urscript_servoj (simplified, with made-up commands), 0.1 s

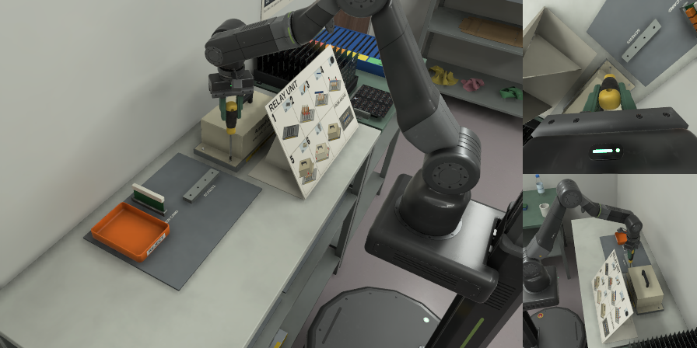R joints -9 45 72 0 64 -128, 630 24 199, -1 0 -100, 68 73 0, 31. Torso joints 527. Base. Camera 74 901 934, 34 -66 -68, -87 -50 5
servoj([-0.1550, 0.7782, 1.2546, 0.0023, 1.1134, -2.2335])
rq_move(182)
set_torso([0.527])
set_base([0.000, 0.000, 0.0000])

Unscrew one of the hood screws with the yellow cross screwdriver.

servoj([-0.1579, 0.7802, 1.2502, -0.0006, 1.1168, -1.7717])
rq_move(204)
set_base([0.000, 0.000, -0.0001])
